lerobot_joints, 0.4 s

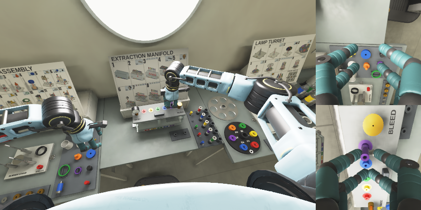R joints 73 29 -88 85 -103 81 51, 500 -101 175, -1 3 -100, -100 -10 1, 16, tips 19 -16 131, 19 16 131, -19 6 128, -19 -6 128. L joints 105 75 -124 140 -102 75 -108, 317 244 220, 0 0 -100, -99 -12 0, 32, tips 19 24 131, 19 -24 131, -19 -24 131, -19 23 131. Torso joints 828. Base. Head -5 55. Camera 126 -5 717, 57 -5 -82, -9 -100 0
{"right_j1.pos": 73.0, "right_j2.pos": 29.1, "right_j3.pos": -88.2, "right_j4.pos": 85.2, "right_j5.pos": -102.9, "right_j6.pos": 81.4, "right_j7.pos": 51.1, "right_grip.pos": 14, "right_thumb_x.pos": 18.8, "right_thumb_y.pos": -16.5, "right_thumb_z.pos": 130.7, "right_index_x.pos": 18.6, "right_index_y.pos": 15.6, "right_index_z.pos": 130.9, "right_middle_x.pos": -18.6, "right_middle_y.pos": 5.8, "right_middle_z.pos": 127.8, "right_ring_x.pos": -18.6, "right_ring_y.pos": -5.8, "right_ring_z.pos": 127.6, "left_j1.pos": 105.4, "left_j2.pos": 75.5, "left_j3.pos": -123.7, "left_j4.pos": 139.6, "left_j5.pos": -102.3, "left_j6.pos": 74.7, "left_j7.pos": -108.3, "left_grip.pos": 29, "left_thumb_x.pos": 19.1, "left_thumb_y.pos": 23.9, "left_thumb_z.pos": 131.1, "left_index_x.pos": 18.6, "left_index_y.pos": -24.1, "left_index_z.pos": 131.1, "left_middle_x.pos": -18.6, "left_middle_y.pos": -23.6, "left_middle_z.pos": 130.8, "left_ring_x.pos": -18.6, "left_ring_y.pos": 23.5, "left_ring_z.pos": 130.7, "t1.pos": 828.5, "forward.pos": 0.0, "left.pos": 0.0, "turn_left.pos": 0.0, "pan.pos": -5.1, "tilt.pos": 55.1}

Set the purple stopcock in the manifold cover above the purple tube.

{"right_j1.pos": 72.4, "right_j2.pos": 29.1, "right_j3.pos": -88.3, "right_j4.pos": 84.7, "right_j5.pos": -103.0, "right_j6.pos": 80.5, "right_j7.pos": 50.7, "right_grip.pos": 1, "right_thumb_x.pos": 18.8, "right_thumb_y.pos": -3.8, "right_thumb_z.pos": 125.9, "right_index_x.pos": 18.6, "right_index_y.pos": -5.2, "right_index_z.pos": 122.0, "right_middle_x.pos": -18.6, "right_middle_y.pos": -3.7, "right_middle_z.pos": 123.0, "right_ring_x.pos": -18.6, "right_ring_y.pos": 3.7, "right_ring_z.pos": 122.9, "left_j1.pos": 105.4, "left_j2.pos": 75.5, "left_j3.pos": -123.7, "left_j4.pos": 139.6, "left_j5.pos": -102.3, "left_j6.pos": 74.7, "left_j7.pos": -108.2, "left_grip.pos": 28, "left_thumb_x.pos": 19.1, "left_thumb_y.pos": 23.9, "left_thumb_z.pos": 131.1, "left_index_x.pos": 18.6, "left_index_y.pos": -23.9, "left_index_z.pos": 131.1, "left_middle_x.pos": -18.6, "left_middle_y.pos": -23.2, "left_middle_z.pos": 130.8, "left_ring_x.pos": -18.6, "left_ring_y.pos": 23.7, "left_ring_z.pos": 130.7, "t1.pos": 828.5, "forward.pos": -0.2, "left.pos": 0.1, "turn_left.pos": 0.0, "pan.pos": -5.3, "tilt.pos": 55.0}
